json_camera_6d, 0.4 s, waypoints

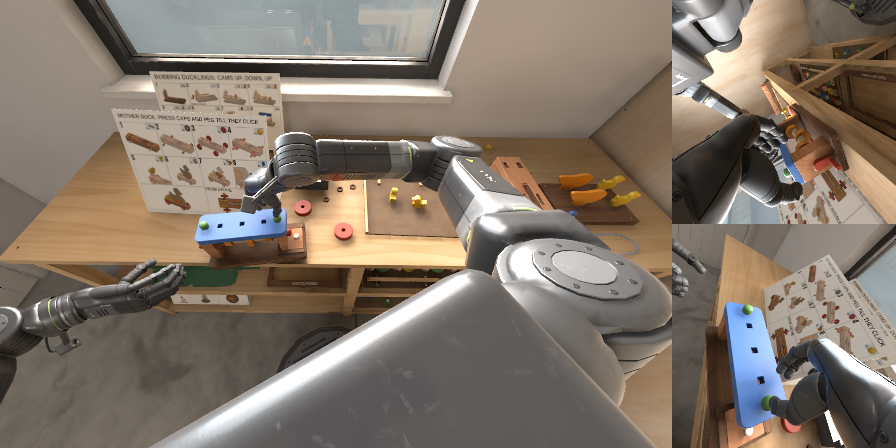R -168 -38 555, -5 54 84, -84 -48 26, 33, tips 15 22 124, 24 70 125, 7 70 125, -10 40 66, -21 40 59. L -391 105 512, 25 -59 76, -95 -31 7, 59, tips 15 -10 124, 22 -84 125, 4 -84 125, -12 -85 122, -27 -86 109. Base. Head -27 55. Camera 602, 1 -55 -83
{"right": {"position": [-0.168, -0.038, 0.555], "rotation": [-0.546, 0.690, -0.476, -0.837, -0.479, 0.265], "gripper": 0.033, "thumb": [0.015, 0.022, 0.124], "index": [0.024, 0.070, 0.125], "middle": [0.007, 0.070, 0.125], "ring": [-0.010, 0.040, 0.066], "little": [-0.021, 0.040, 0.059]}, "left": {"position": [-0.391, 0.105, 0.512], "rotation": [-0.191, 0.743, 0.641, -0.948, -0.309, 0.074], "gripper": 0.059, "thumb": [0.015, -0.010, 0.124], "index": [0.022, -0.084, 0.125], "middle": [0.004, -0.084, 0.125], "ring": [-0.012, -0.085, 0.122], "little": [-0.027, -0.086, 0.109]}, "base": [0.000, 0.000, 0.000], "head": [-0.475, 0.968]}

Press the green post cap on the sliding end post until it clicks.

{"right": {"position": [-0.168, -0.034, 0.561], "rotation": [-0.547, 0.689, -0.475, -0.836, -0.480, 0.266], "gripper": 0.032, "thumb": [0.015, 0.024, 0.125], "index": [0.024, 0.070, 0.125], "middle": [0.007, 0.070, 0.125], "ring": [-0.010, 0.040, 0.066], "little": [-0.021, 0.039, 0.060]}, "left": {"position": [-0.391, 0.105, 0.512], "rotation": [-0.193, 0.743, 0.641, -0.948, -0.309, 0.073], "gripper": 0.059, "thumb": [0.015, -0.010, 0.125], "index": [0.021, -0.084, 0.125], "middle": [0.004, -0.084, 0.125], "ring": [-0.012, -0.085, 0.122], "little": [-0.027, -0.086, 0.109]}, "base": [0.000, 0.000, 0.000], "head": [-0.476, 0.967]}
